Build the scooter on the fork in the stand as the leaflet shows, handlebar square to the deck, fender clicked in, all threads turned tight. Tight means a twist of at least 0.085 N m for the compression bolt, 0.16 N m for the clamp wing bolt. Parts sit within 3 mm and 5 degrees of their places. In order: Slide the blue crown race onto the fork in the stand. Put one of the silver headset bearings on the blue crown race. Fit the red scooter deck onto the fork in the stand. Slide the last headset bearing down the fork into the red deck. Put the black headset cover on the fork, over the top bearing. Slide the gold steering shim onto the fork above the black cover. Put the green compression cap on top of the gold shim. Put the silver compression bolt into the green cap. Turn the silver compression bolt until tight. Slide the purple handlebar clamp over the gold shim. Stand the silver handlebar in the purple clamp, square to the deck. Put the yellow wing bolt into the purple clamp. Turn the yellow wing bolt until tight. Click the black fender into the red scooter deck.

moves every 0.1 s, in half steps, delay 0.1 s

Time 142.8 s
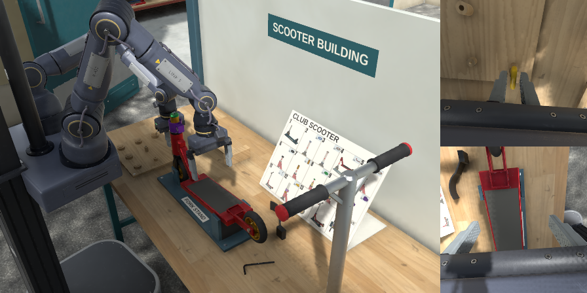C533 R490697515506599490416500445110e435579512 L444740624500600500583500555020e391634658

hold
hold
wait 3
R499496499504504498500 L500488500
R499496499508506500500 L499474501
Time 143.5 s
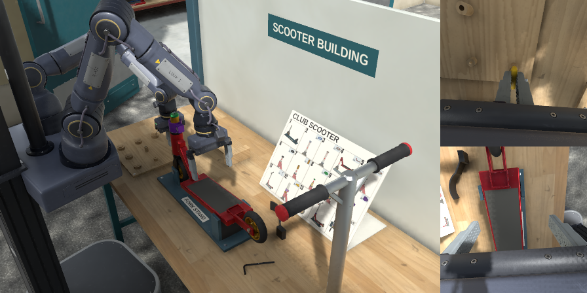C533 R490697515506599490416500445110e435579512 L444740624500600500583500555008e391634658

R500494497517512502500 L497454500499498499500e485480510
R503492497527516504500 L496444502496494499500
R506490497531520502500 L493450504493484499500
R506490497530520504500 L489464506491474497500
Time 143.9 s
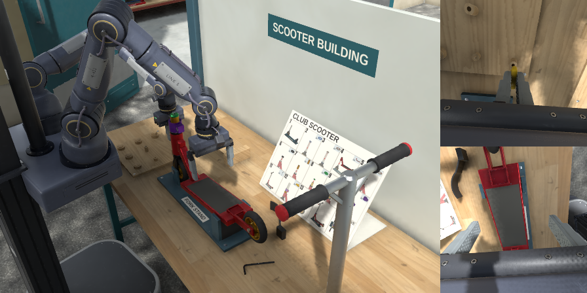C533 R490696514505600502412505453110e435579510 L444732625501600499582500557008e388630659

R506490497533520503500 L486474509489468497500
R506490497533520503460 L485480510487466496500
R506488497533520503500 L486484509486464495500
R506490497531520505500 L486484509484464496500
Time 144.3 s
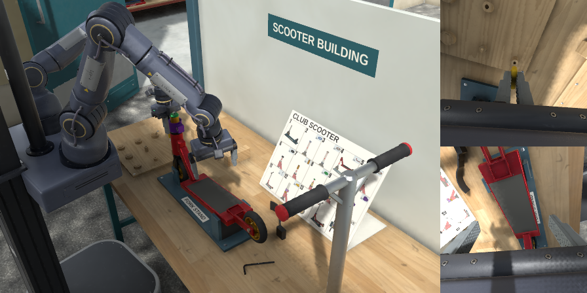C533 R492694514504597524406512468110e435580506 L442726626504600492568504573008e382626664

R507494496533520503500 L486482512484462496500
R508498497533520503500 L486482512487462496500
R507500496533520503500 L488482510487464496500e465492522
R507500496533520503500 L488482510484464496500
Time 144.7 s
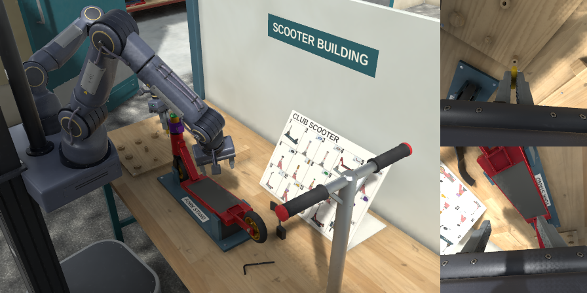C533 R494693513507589546402515486070e438584501 L440722629510598483546510588008e374622668

R508500494533520503500 L486482512484464496500
R507500496531520505500 L486482512487464496500
R508498494531520505500 L489482512487464496500
R508498494533520503500 L488484513486464495500
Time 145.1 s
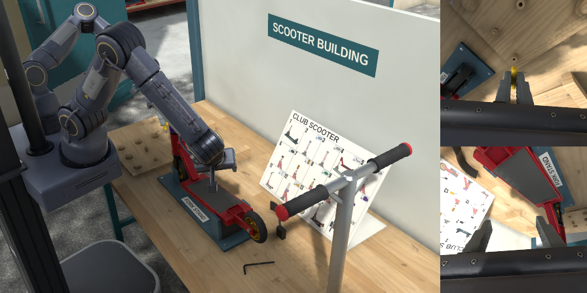C533 R496693512512576564401513504070e442589495 L437719631518596477521519596008e367620672

R508500494533520503500e518532476 L488484513486464495500
R508500494533520503500 L486482512487462496500
R510498493530520504500 L486482512486464497500
R508496491527518504500 L488482513487464496500
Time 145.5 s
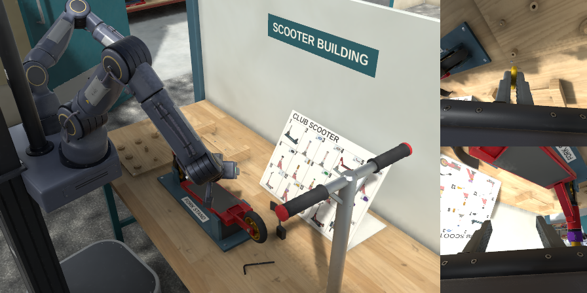C533 R499693511521559578402507521070e446596489 L435715633528592474495529596008e360616673

R506496494523514502500 L488482516486464495500
R503498497516510501500 L486482514486462495500
L486482514486462495500
L488482513487464496500
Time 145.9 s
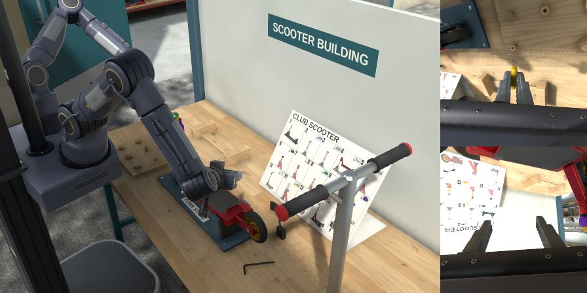C533 R501693509529546584405500532070e447601484 L433712637538588474471539587008e353611673

R497498500500500500500 L488482516486464497500
L488482513486464497500
L486482514486464495500
L486482514486464495500
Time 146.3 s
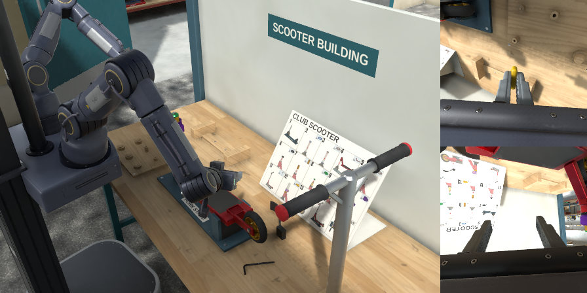C533 R501693509529546584405500532070e447602484 L431708639547585476450548572008e349604671

L488482516487464496500
L488482516489464495500
L483480520493468490500
L478476526500472486500
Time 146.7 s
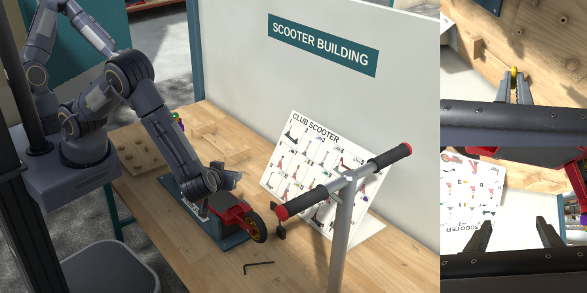C533 R501693509529546584405500532070e447602484 L428704643556581482435556551008e346597666

L471472533508478480500e498452453
L467468540516484474500
L466464545522486471500
L464464546525484471500
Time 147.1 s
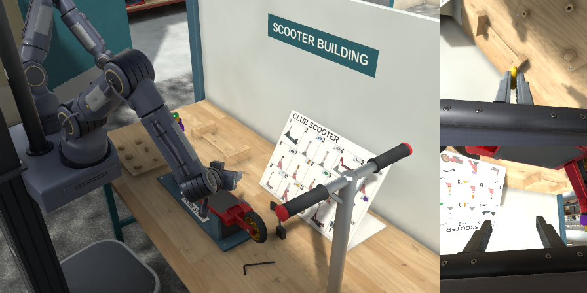C533 R501693509529546584405500532070e447601484 L423699650569572496436564543008e345588658

L461464546525484471500
L461462546523486470500
L461462546523486470500
L461462543523486470500
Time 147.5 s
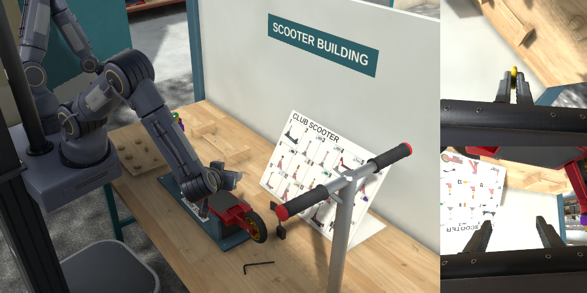C533 R501693509529546584405500532070e447601484 L416691659582555516445568548008e341585655

L461462543523484470500
L460460545522486468500
L460462545522486468500
L459462543523486470500
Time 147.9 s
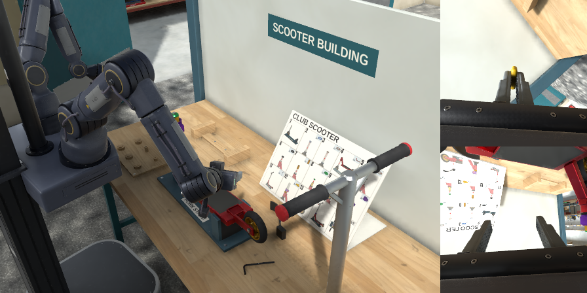C533 R501693509529546584405500532070e447601484 L408683669589532532455571554008e338589660

L460462542522486471500
L464464538521486473500
L471472528515490478500
L481482517511494486500
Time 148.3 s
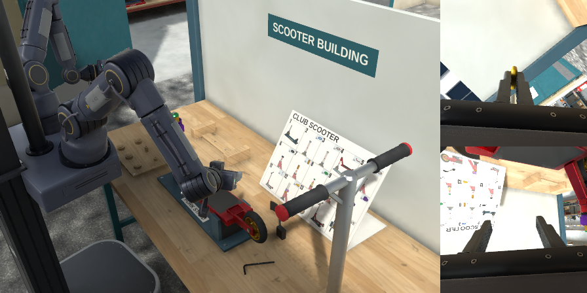C533 R501693509529546584405500532070e447601484 L400676678589507544464570561008e336596667

L489490509
hold
L497498500
hold
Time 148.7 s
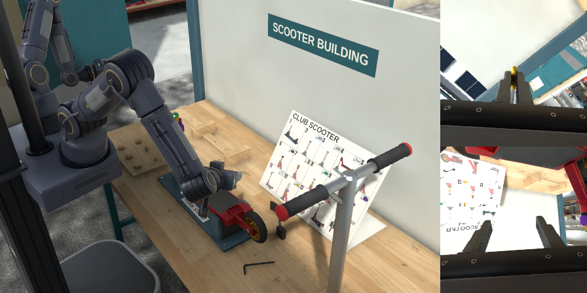C533 R501693509529546584405500532070e447601484 L398673680588500547466569564008e335598669

hold
B498497500
B494491501
B490483502
L497496494500498500500 B486476503
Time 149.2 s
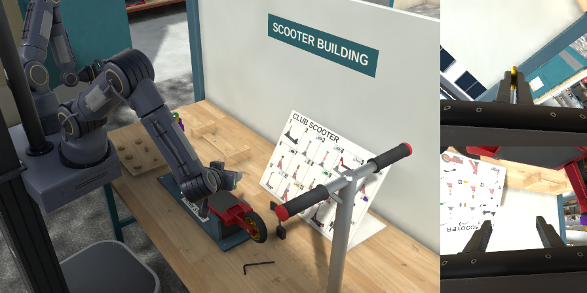C533 R501693508529546584405500532070e447601483 L398674679588500547466570564008e335598667

B481470504
L501498496 B478464504
B475459505
B472454506
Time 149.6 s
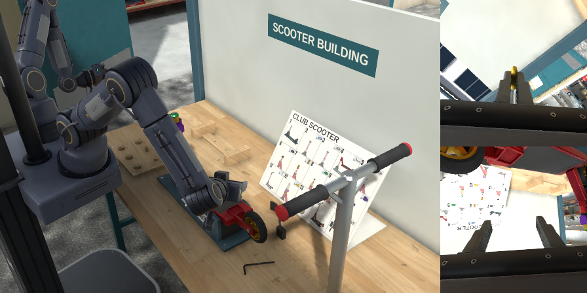C533 R504693495528546584405500531070e451601469 L399673665587500549465570563008e337598653

B469449506
B466445506
B464442507
B464440508
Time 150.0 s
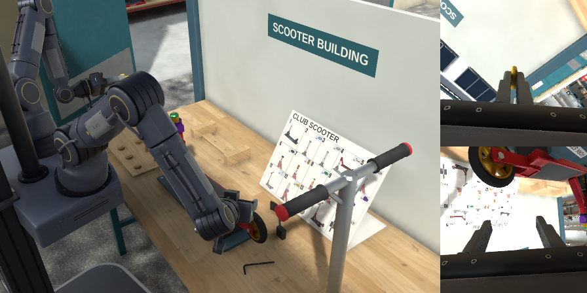C533 R511693474526546585404500530070e458601447 L403673641587500550464570562008e340598628

B464439507
B463438507
B463439507
B462438508
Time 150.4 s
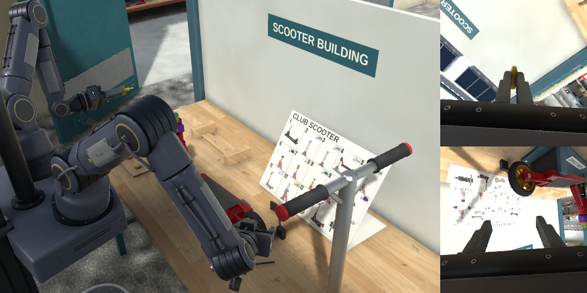C533 R519693447524546585404500528070e467601420 L408673612585500552463569562008e345598599

B464441507
B466444507
B467446506
B470450506
